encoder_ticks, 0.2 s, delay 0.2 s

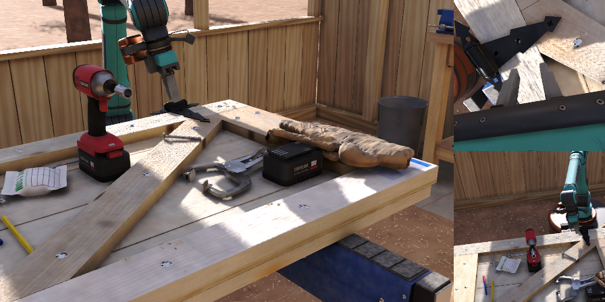R joints 17 16 82 13 78 84, 812 -185 943, 12 19 -97, 97 -25 7, 33. Camera 1966 -897 1292, -74 57 -35, 61 79 -2
2247,2229,2986,2194,2940,3009,33

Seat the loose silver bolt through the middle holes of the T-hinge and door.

2302,2303,2901,2346,2904,3092,33
